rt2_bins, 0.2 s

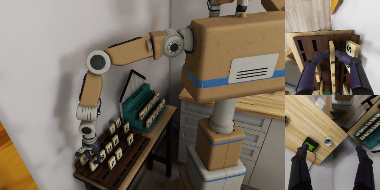R 397 -101 1304, 0 0 -100, 0 100 0, 126, tips 0 -74 146, 0 74 147. L -33 687 914, 8 11 -99, 61 78 14, 7, tips 0 11 146, 0 -12 146. Base. Camera -705 515 1646, 85 -12 -51, -18 -98 -6

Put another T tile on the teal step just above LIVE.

0 128 128 128 128 128 128 0 128 128 128 128 128 128 128 128 148 128 128 128 255 128 128 128 128 128 128 128 128 128
